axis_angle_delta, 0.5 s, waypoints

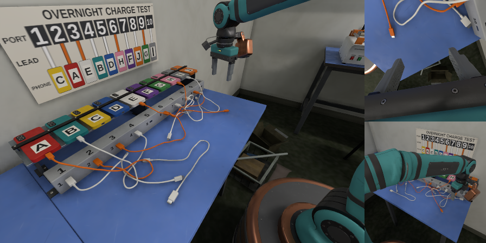R 386 -487 137, -3 -2 -100, 60 -80 0, 80. Camera 526 227 403, 4 -80 -59, -100 -4 -2

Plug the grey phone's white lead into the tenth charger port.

position: 7.7 -5.3 -7.5; rotation: 0.03 -0.49 0.87 21.6; gripper: 1.5
